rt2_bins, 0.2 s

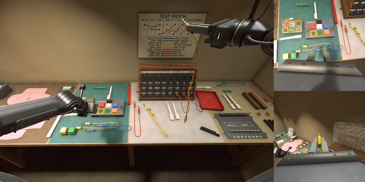R 509 -190 626, 76 64 -10, 65 -76 0, 12. L 488 240 215, 52 -8 -85, -16 -99 0, 24. Base. Head 0 42. Camera 56 -1 745, 74 0 -67, 0 -100 0

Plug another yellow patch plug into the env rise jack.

0 128 128 128 128 128 128 255 128 128 128 128 128 128 199 128 128 128 128 128
